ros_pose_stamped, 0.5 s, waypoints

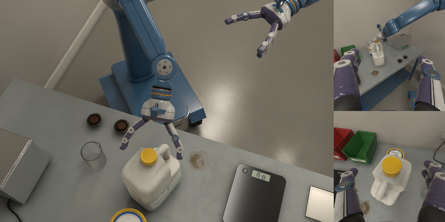R 784 -227 1149, 66 -50 -56, -56 -82 8, 126, tips 0 -79 142, 12 80 142, -12 80 142. L 612 157 1260, 13 -98 -17, -99 -13 -4, 126, tips 0 75 145, 12 -74 147, -12 -74 147. Camera 1165 -308 2036, -47 17 -87, 41 91 -5
right_pose: {position: {x: 0.7837, y: -0.2275, z: 1.1491}, orientation: {x: 0.848, y: -0.242, z: 0.439, w: 0.172}}
right_gripper: {position: 0.1261}
right_thumb: {thumb_x: 0.0000, thumb_y: -0.0791, thumb_z: 0.1421}
right_index: {index_x: 0.0115, index_y: 0.0801, index_z: 0.1417}
right_middle: {middle_x: -0.0115, middle_y: 0.0801, middle_z: 0.1417}
left_pose: {position: {x: 0.6118, y: 0.1566, z: 1.2601}, orientation: {x: 0.566, y: -0.513, z: 0.493, w: 0.415}}
left_gripper: {position: 0.1261}
left_thumb: {thumb_x: 0.0000, thumb_y: 0.0751, thumb_z: 0.1455}
left_index: {index_x: 0.0115, index_y: -0.0741, index_z: 0.1465}
left_middle: {middle_x: -0.0115, middle_y: -0.0741, middle_z: 0.1465}

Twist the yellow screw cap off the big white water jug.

right_pose: {position: {x: 0.7822, y: -0.2221, z: 1.0669}, orientation: {x: 0.749, y: -0.354, z: 0.478, w: 0.293}}
right_thumb: {thumb_x: 0.0000, thumb_y: -0.0891, thumb_z: 0.1371}
right_index: {index_x: 0.0115, index_y: 0.0876, index_z: 0.1380}
right_middle: {middle_x: -0.0115, middle_y: 0.0876, middle_z: 0.1380}
left_pose: {position: {x: 0.6118, y: 0.1563, z: 1.2601}, orientation: {x: 0.566, y: -0.513, z: 0.493, w: 0.416}}
